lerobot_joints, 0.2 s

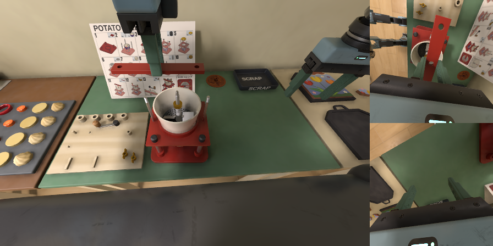R joints 139 69 -88 116 -74 105 -120, 420 -347 223, 0 -1 -100, 18 98 -1, 81. L joints 143 17 -81 94 115 -104 -12, 434 35 310, -1 0 -100, 100 -6 -1, 28. Torso joints 382. Base. Head -4 56. Camera 194 -5 452, 55 -4 -83, -7 -100 0
{"right_j1.pos": 138.8, "right_j2.pos": 68.7, "right_j3.pos": -88.2, "right_j4.pos": 116.2, "right_j5.pos": -74.3, "right_j6.pos": 105.4, "right_j7.pos": -120.0, "right_grip.pos": 74, "left_j1.pos": 143.2, "left_j2.pos": 17.3, "left_j3.pos": -80.8, "left_j4.pos": 93.6, "left_j5.pos": 115.5, "left_j6.pos": -104.1, "left_j7.pos": -12.1, "left_grip.pos": 25, "t1.pos": 381.9, "forward.pos": 0.0, "left.pos": 0.0, "turn_left.pos": 0.0, "pan.pos": -3.8, "tilt.pos": 56.4}

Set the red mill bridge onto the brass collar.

{"right_j1.pos": 138.8, "right_j2.pos": 68.5, "right_j3.pos": -88.2, "right_j4.pos": 116.2, "right_j5.pos": -74.2, "right_j6.pos": 105.4, "right_j7.pos": -119.9, "right_grip.pos": 74, "left_j1.pos": 142.7, "left_j2.pos": 13.1, "left_j3.pos": -82.6, "left_j4.pos": 91.1, "left_j5.pos": 114.2, "left_j6.pos": -101.5, "left_j7.pos": -11.6, "left_grip.pos": 0, "t1.pos": 381.8, "forward.pos": 0.0, "left.pos": 0.0, "turn_left.pos": 0.0, "pan.pos": -3.7, "tilt.pos": 56.3}
